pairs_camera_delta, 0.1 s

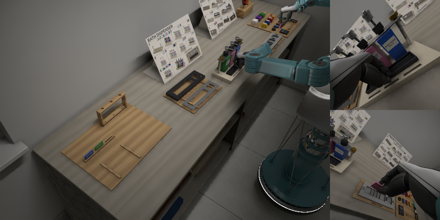R 752 -557 1771, -2 68 73, -65 -56 51, 0, tips 15 38 125, 25 53 126, 6 55 125. L 482 -288 1807, -11 63 77, 85 47 -26, 0, tips 14 -39 124, 24 -52 126, 6 -55 125. Base. Camera 1139, 1 -70 -72

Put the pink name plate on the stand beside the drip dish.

R: grip=-1 thumb thumb_x=+2 thumb_y=+7 thumb_z=-2 index index_x=-1 index_y=-4 index_z=-1 middle middle_x=+0 middle_y=-3 middle_z=-1 | L: position x=-2 y=+1 z=+2 rotation rx=-0.1 ry=+0.0 rz=+0.0 thumb thumb_x=+3 thumb_y=-14 thumb_z=-5 index index_x=-2 index_y=+6 index_z=-2 middle middle_x=+0 middle_y=+6 middle_z=-3 | base forward=+0 left=+0 turn_left=+0.0
